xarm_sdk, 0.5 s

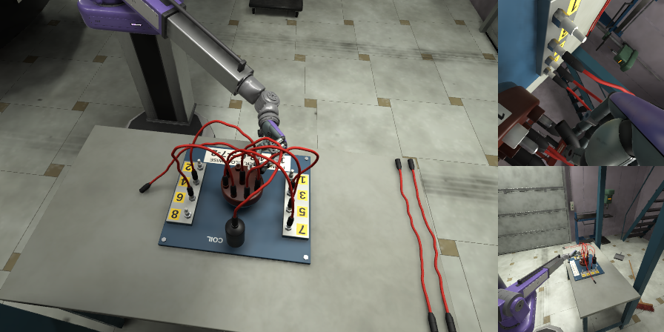R 664 634 150, 88 -47 0, 47 88 0, 7, tips 20 36 123, 25 61 123, 7 55 123, -8 28 65, -16 31 56. Base. Camera 1147 644 823, -57 -5 -82, -12 99 2
arm.set_servo_cartesian([664.3, 634.5, 150.1, -22.1, 89.9, -50.2])
arm.set_gripper_position(65)
arm.move_thumb(20.0, 36.0, 122.8)
arm.move_index(25.0, 61.4, 122.7)
arm.move_middle(6.7, 54.9, 122.9)
arm.move_ring(-8.0, 28.4, 64.6)
arm.move_little(-16.5, 30.6, 55.9)
base.move(0.0, 0.0, 0.0)

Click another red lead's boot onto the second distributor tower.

arm.set_servo_cartesian([662.4, 630.5, 152.1, -44.0, 82.6, -72.1])
arm.set_gripper_position(0)
arm.move_thumb(19.0, 63.9, 109.7)
arm.move_index(22.0, 47.1, 118.6)
arm.move_middle(5.0, 42.5, 116.4)
arm.move_ring(-8.2, 28.6, 63.1)
arm.move_little(-16.0, 30.6, 56.9)
base.move(0.0, -0.1, 0.0)
